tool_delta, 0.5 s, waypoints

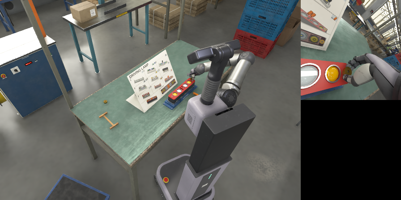R 341 1022 1178, 0 100 0, -9 0 100, 18, tips 11 24 104, 21 54 104, 4 55 105, -9 36 47. Base. Camera 1915, 1 74 68, 100 -1 0

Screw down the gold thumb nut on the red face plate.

R498501500500499501503t500498500i500502500m500503500r500499500 B500500500
